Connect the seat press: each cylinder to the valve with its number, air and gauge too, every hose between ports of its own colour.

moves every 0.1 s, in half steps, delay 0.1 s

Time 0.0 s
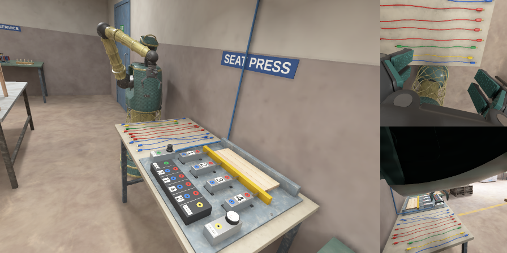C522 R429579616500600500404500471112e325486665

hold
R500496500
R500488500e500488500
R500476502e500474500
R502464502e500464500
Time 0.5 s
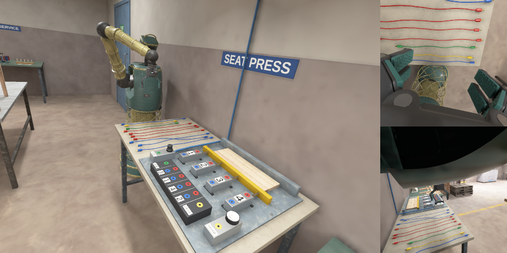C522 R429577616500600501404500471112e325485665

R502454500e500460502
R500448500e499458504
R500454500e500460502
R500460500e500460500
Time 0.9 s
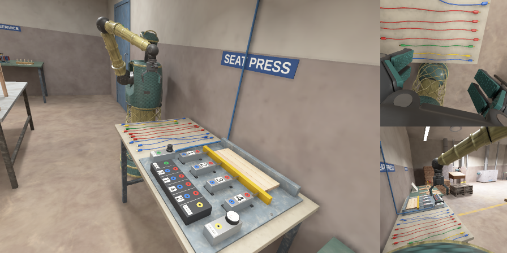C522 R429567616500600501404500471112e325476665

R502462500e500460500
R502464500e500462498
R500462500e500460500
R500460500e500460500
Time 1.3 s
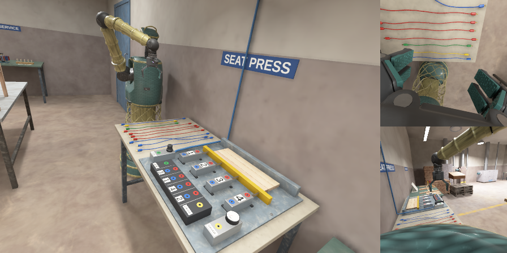C522 R429559616500600500404500471112e325468665

R500458502e500460500
R502460502e500460500
R502462500e500460500
R500462500e500462500
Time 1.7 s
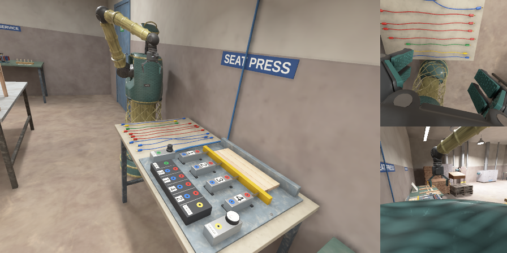C522 R429550616500600500404500471112e325459665

R500462500e500462500
R500460500e500462500
R500462500e500462500
R502470500e500464498
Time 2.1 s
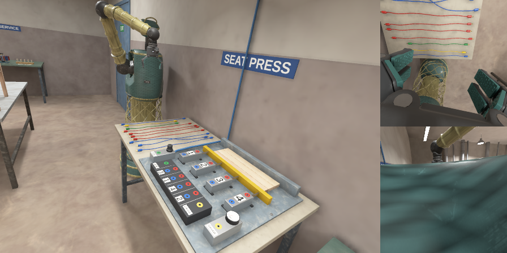C522 R429541616500600500404500471112e325450665

R502482500e503470494
R500492500
hold
hold
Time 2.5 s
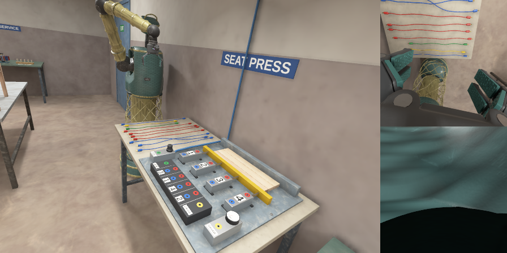C522 R429538616500600500404500471112e325444665

hold
hold
hold
B501500496
B501500489
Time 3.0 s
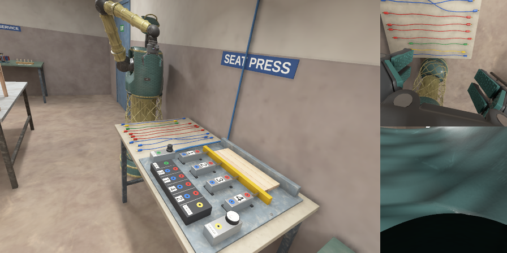C522 R429538616500600500404500471112e325444665

B502500481
B503500475
B504500468
R498500500 B505500462
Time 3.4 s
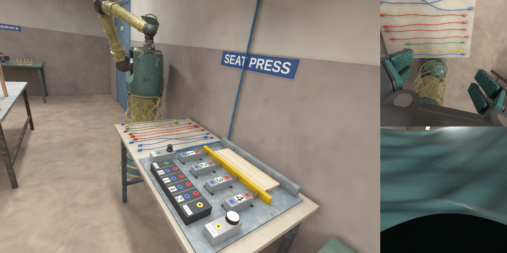C522 R421537613499600500403500477112e320444667

B506500455
B507500449
B508500443
B508500439
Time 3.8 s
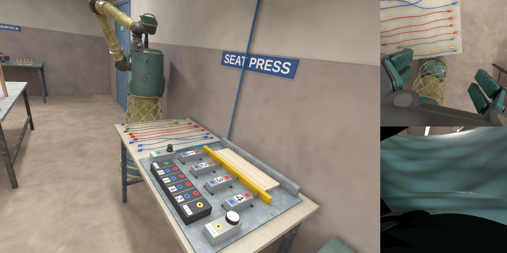C522 R400538607500600501401500490112e307444675

B508500434
R500498502 B509499430
B510499427
B510499424
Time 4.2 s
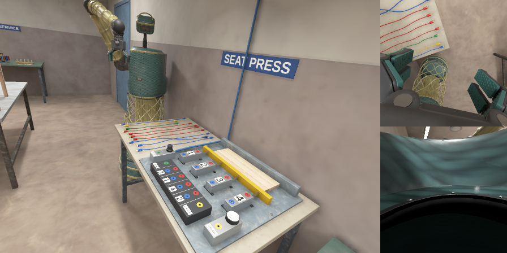C522 R368538604500600501401500510112e290444689

R500500500 B511499421
R500500502 B511499420
B511499418
B511499418
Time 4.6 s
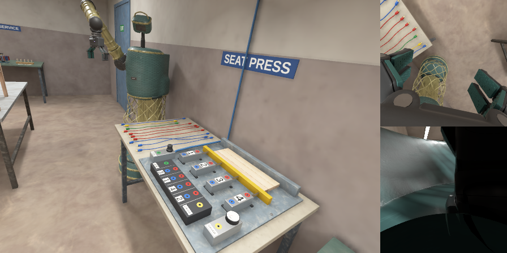C522 R329538609500600501406500534112e274444710

B511499418
B510499419
B510499420
B510499422
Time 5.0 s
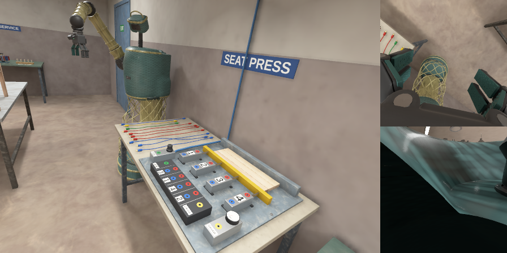C522 R291538624500600501417500557112e263444735

B510499426
B510499427
B509499432
B508499436
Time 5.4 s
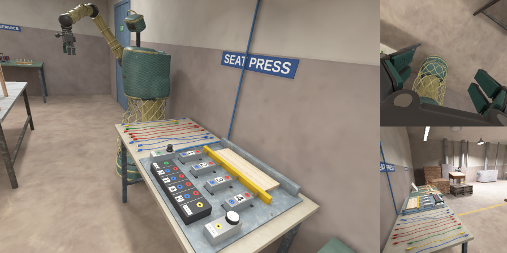C522 R260538646500600501433500574112e259444760

B507499442
B507499446
R503500496 B507499452
B506499458
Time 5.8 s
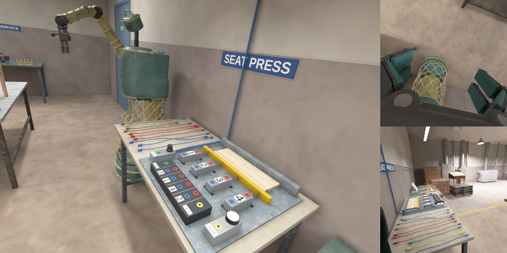C522 R240538668500600500448500585112e261444781

B504499465
B503500471
B503500477
R502498498 B502500485
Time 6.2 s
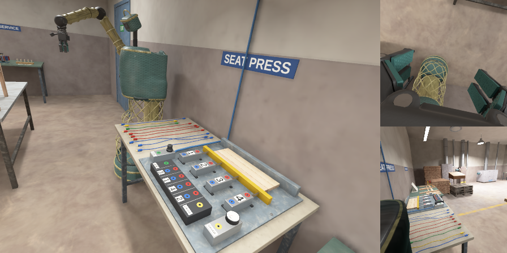C522 R230538682501600500458500591112e263444792

R501500496 B501500492
B501500498
B504500503
B509500507
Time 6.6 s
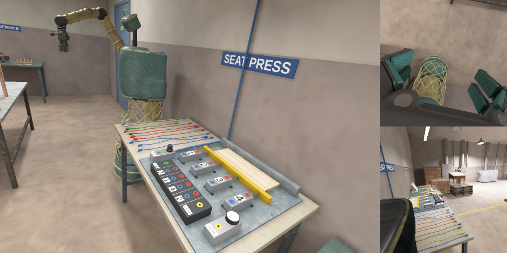C522 R228538686500600500461500592112e264444795

B514500511
B518500516
B522500519
B527500522
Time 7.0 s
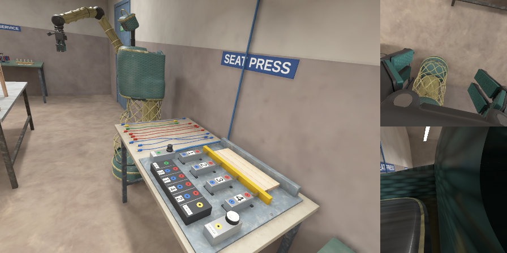C522 R224538680500600500458500591112e258444790

R500500498 B532501526
R499502496 B536501529
B539501530
B543501533
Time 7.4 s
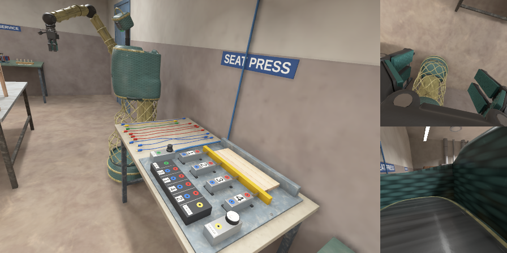C522 R217538663500600500452500587112e242444775

B547502536
B550502539
B554502540
B557502542
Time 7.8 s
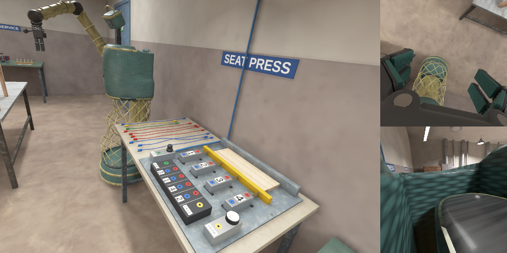C522 R209538637500600500442500582112e222444751

B559502544
B562503546
B564503548
B566503548
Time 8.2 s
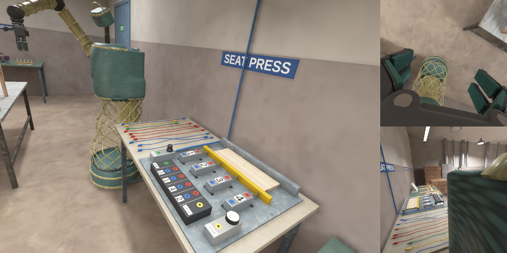C522 R202537604500600500432500573112e199444718

B567503549
B568503550
B569504551
R503500496 B569504552
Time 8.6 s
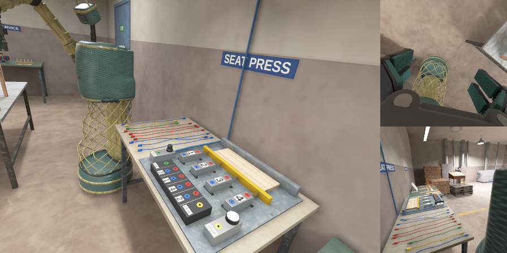C522 R200537565500600501421500562112e179444678

B570504550
B570504550
B570504550
B570504550
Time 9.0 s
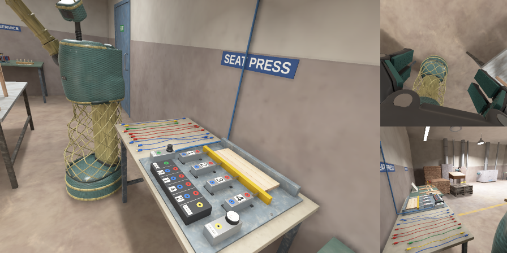C522 R204538525500600501412500548112e166444632

B567503549
B566503547
B565503548
B563503547
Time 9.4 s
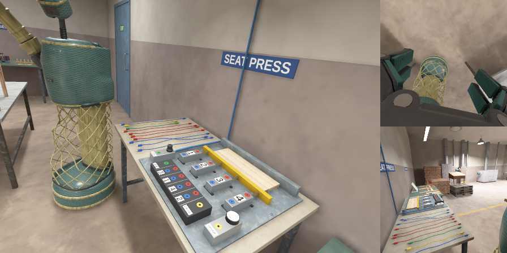C522 R214537486500600501406500534112e159444587

B561503545
B558503542
B555503540
B552503537
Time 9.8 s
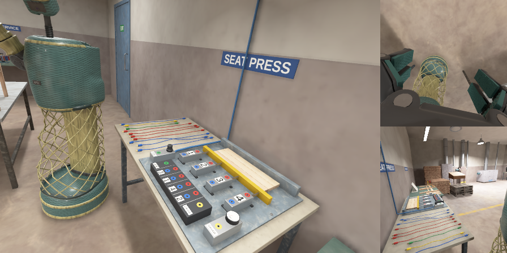C522 R229538453500600501402500520112e160444545

R500498502 B550502535
B546502532
B542502531
B538502527
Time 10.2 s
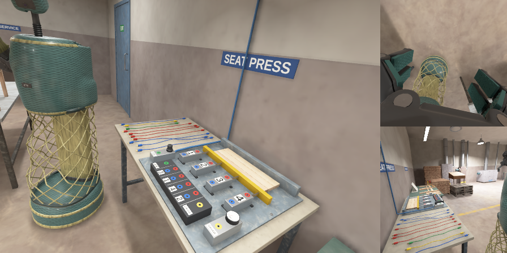C522 R244538428500600501400500508112e164444511

B535502524
B530501520
B525501515
R497498506 B521501513
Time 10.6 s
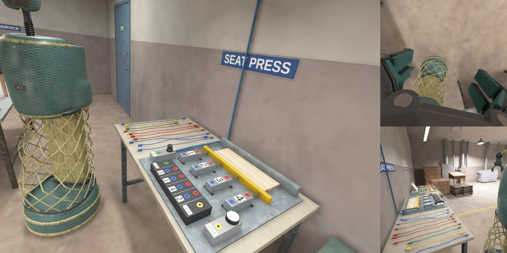C522 R257538412500600501400500500112e171444488

B517501511
B513501507
R500500500 B508501504
hold
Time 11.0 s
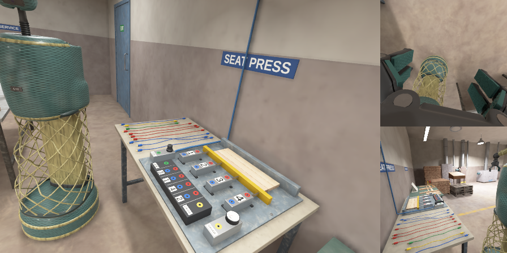C522 R262538404500600501400500496112e174444477

hold
hold
hold
hold
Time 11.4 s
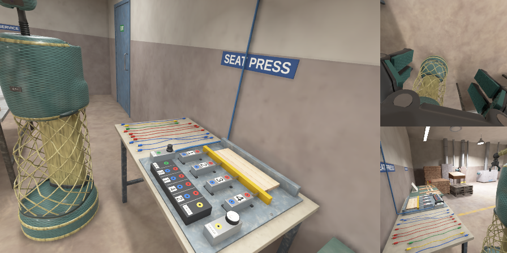C522 R262537404500600500400500496112e173444476

hold
hold
B500500500
B502500504
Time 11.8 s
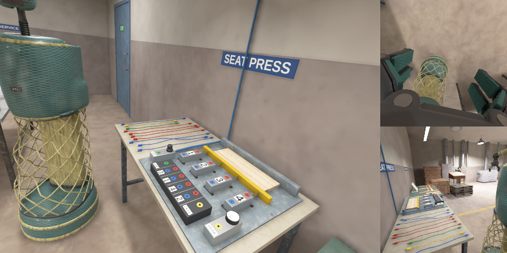C522 R263538404500600501400500496112e174444476

B505500513
B508500523
R505502497 B512500532
B516501540
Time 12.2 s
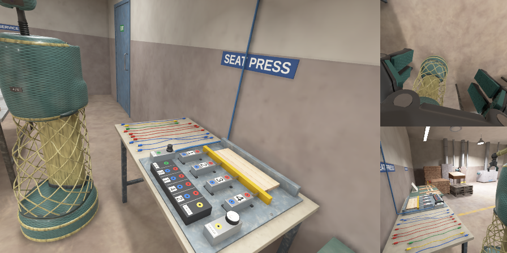C522 R269537402500600500400500491112e178444470

R504500499 B519501547
B521501553
R502500500 B523501560
B525501567
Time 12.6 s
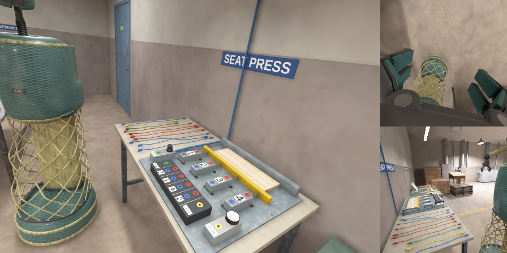C522 R296538397500600501403500476112e194444451

R504502501 B526502570
R504500501 B528502574
B528502574
B528502573
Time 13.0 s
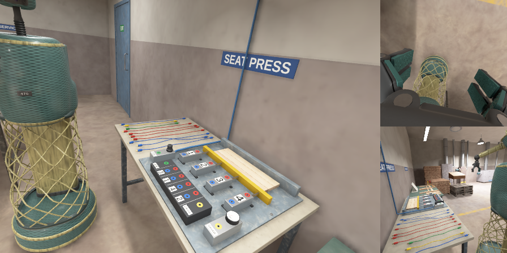C522 R334538398499600500411500455112e223444427

B527502573
B526502570
B524501566
B523501561
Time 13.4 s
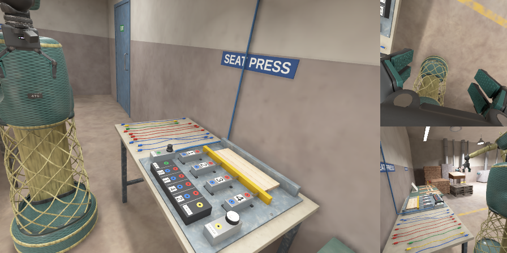C522 R372538408499600500424500435112e258444411

B520501555
B518501549
R498500502 B515501541
B511501532
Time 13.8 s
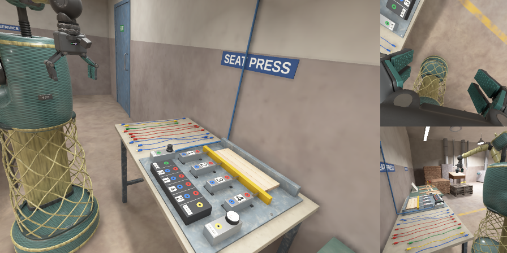C522 R399538421499600500436499423112e285444404

R496498499 B507500522
B504500513
R496498499 B502500508
R498500500 B502500512
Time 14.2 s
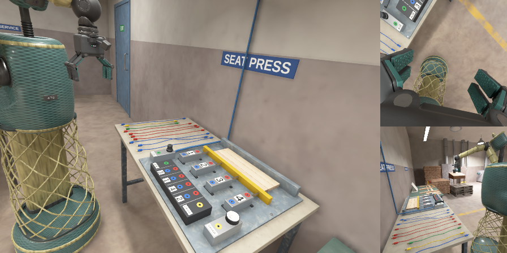C522 R408538427499600500442499419112e296444402

B506500522
B509501531
R508502503 B512501538
B515501546
